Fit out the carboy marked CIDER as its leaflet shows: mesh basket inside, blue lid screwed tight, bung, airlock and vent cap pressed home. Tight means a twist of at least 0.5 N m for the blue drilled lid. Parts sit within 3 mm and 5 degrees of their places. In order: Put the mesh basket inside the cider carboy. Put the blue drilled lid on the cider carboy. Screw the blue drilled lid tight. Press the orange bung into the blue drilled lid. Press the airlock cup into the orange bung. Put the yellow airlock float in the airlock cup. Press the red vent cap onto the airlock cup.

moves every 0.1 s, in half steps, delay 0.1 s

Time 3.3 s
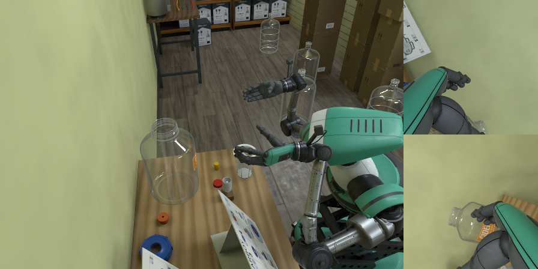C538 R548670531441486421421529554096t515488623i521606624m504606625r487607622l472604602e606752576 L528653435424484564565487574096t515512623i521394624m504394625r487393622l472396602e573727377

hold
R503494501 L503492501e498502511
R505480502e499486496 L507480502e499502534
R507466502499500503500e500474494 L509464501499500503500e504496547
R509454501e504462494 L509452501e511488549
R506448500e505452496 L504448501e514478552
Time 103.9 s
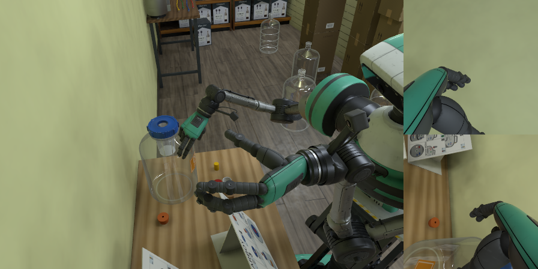C538 R478687467471594518446499416096t515490624i524601625m506604625r490540567l479539561e572679507 L502583338409485539541487590096t515512623i521394624m504394625r487393622l472396602e579669354

R474546461500522500500t499514500i500494500m500488500l500500499
R469558446500526500500t499506500i500495500m500495500
R462566437498528500500t500504500m500495500e469516466
R456570438498528500500t500504500i500498500m500499500e465522454
R451572443498528500500t500509500i500498500m500497500r500500498l500500498e465528445
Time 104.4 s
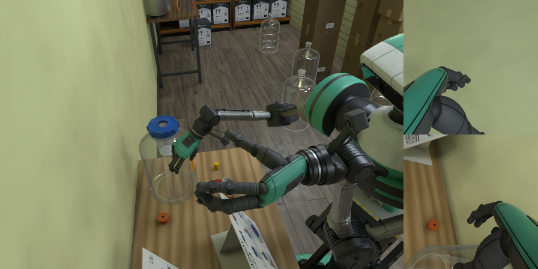C538 R469701455477594524429500429069t515505624i524588625m506590625r490540566l479539560e567680503 L502583338409485539541487590096t515512623i521394624m504394625r487393622l472396602e579669354

R447574452500526500500t500501500i500499500m500499500r500500499l500500499e468530440
R446580462500526500500m500498500r500501500
R444582472498526502500t500496500r500500501l500500501
R444586482498524502500
R447590491500522502500
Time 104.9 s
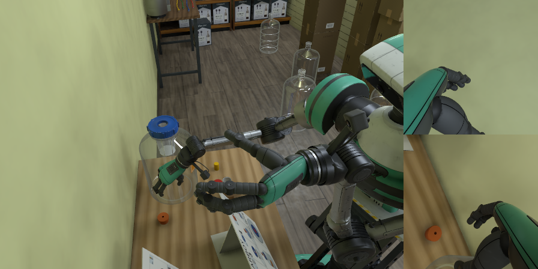C538 R454722446484595528414501449066t515507624i524587625m506588625r490540566l478539559e557687487 L502583338409485539541487590096t515512623i521394624m504394625r487393622l472396602e579669354

R451594500500524502500
R461594503498524500500
R469590505498522500500
R477576504500518502500
R486554500500512502500
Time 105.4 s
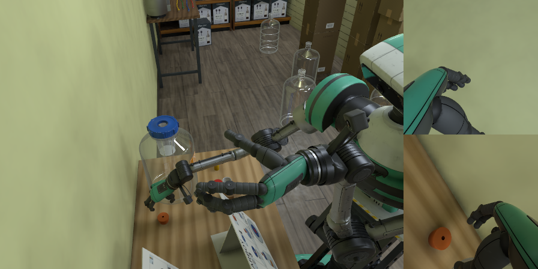C538 R443746447491595530405501467066t515506624i524587625m506588625r490540566l478539560e550690471 L502583338409485539541487590096t515512623i521394624m504394625r487393622l472396602e579669354

R492532497500508502500
R498516498
R500508500
hold
hold
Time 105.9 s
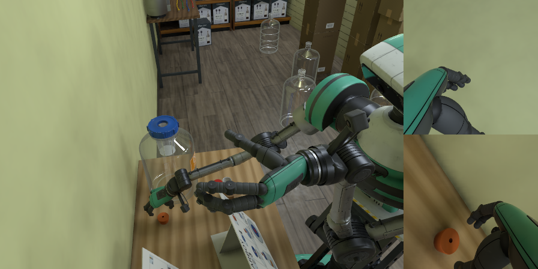C538 R442752447491595531404500472066t515506624i524587625m506588625r490540566l478539560e548690466 L502583338409485539542487590096t515512623i521394624m504394625r487393622l472396602e579669354

hold
R502510498
R503522494
R503534492
R503540492t500503500i500497500m500497500
R503536496500502500500t500505500m500498500
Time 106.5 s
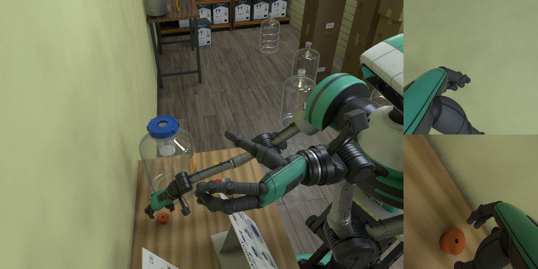C538 R442757446491595531404500472066t515506624i524587625m506588625r490540566l478539560e548690463 L502583338409485539541487590096t515512623i521394624m504394625r487393622l472396602e579669354

R502524498t501514499i499493500m500494499r500500498l501500498
R500512500t500502500i500498500m500499500r500501500l501500500
Rt500498500m500499500r500500501
Ri500502500r500500501l500500501
Rt500503500i500497500m500497500
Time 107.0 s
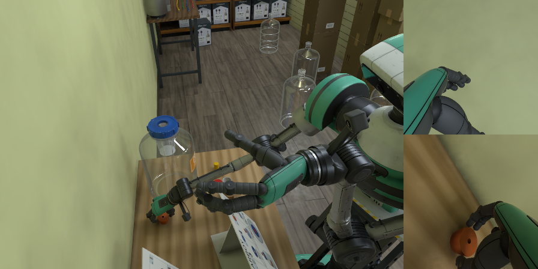C538 R442762445491595531404500473055t515513624i524582625m506584625r490540566l479539559e547689460 L502583338409485539541487590096t515512623i521394624m504394625r487393622l472396602e579669354

Rt500510500i500491500m500492500
Rt500512500i500488500m500488500
Rt500510500i500489500m500488500
Rt500503500i500499500m500500499
Rt501515497i499496499m500498498r500500497l500500498
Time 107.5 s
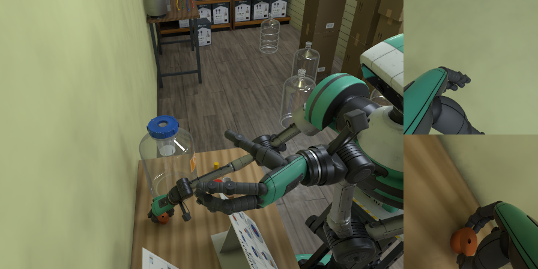C538 R442762445491595531404500472042t515518625i524575626m506575626r490540566l479539560e547689460 L502583338409485539541487590096t515512623i521394624m504394625r487393622l472396602e579669354

Rt502526493i499491498m500493497l501500497
Rt503527493i499488497m500490497r500500497
Rt503527492i498483496m500485496r500500497l501501497
Rr500500497
Rr500500497l500500498
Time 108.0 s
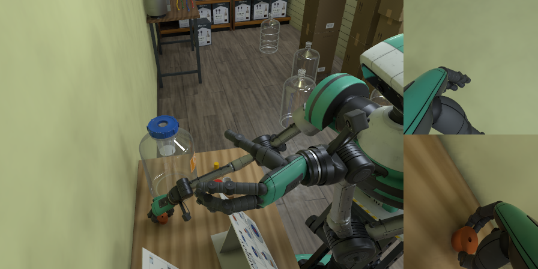C538 R442763445491595531404500473038t515522624i524575625m506576625r490540563l479539557e547689460 L502583338409485539541487590096t515512623i521394624m504394625r487393622l472396602e579669354

Rr500500497l500500498
hold
R500496498r500501497l500501498
R500484500500498500500
R500466500500494500500
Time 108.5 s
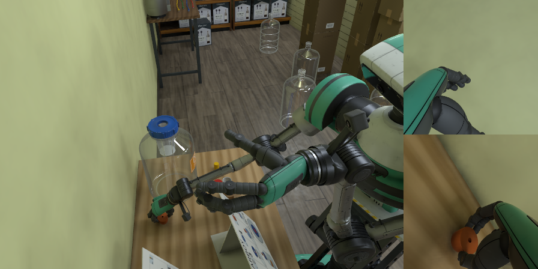C538 R442762445491595531404500472037t515522624i523574625m506574624r490540558l479540553e547689461 L502583338409485539541487590096t515512623i521394624m504394625r487393622l472396602e579669354

R499436496500486500500r499501499l500501498
R500412490500476500500
R497396481500470500500
R496392473500466500500r500501499
R495388469500466500500
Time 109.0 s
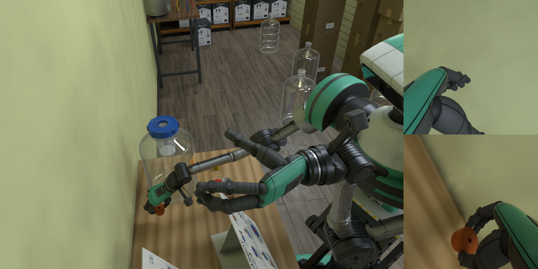C538 R442742442485595529411500455037t515522624i523574625m506574624r490541557l478541551e549689469 L502583338409485540542487590096t515512623i521394624m504394625r487393622l472396602e579669354

R496388467500466500500
R496388467498466500500
R497390467498466498500
R497390467500466500500
R496390465500466500500
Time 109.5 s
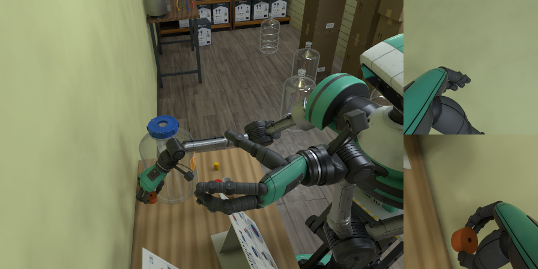C538 R440713433477595523429500430037t515522624i523574625m506574624r490542556l478541551e543682474 L502583338409485539542487590096t515512623i521394624m504394625r487393622l472396602e579669354

R496388465498466500500
R496388467498468500500
R496390467500468500500
R496392465500466500500
R498394465498468498500
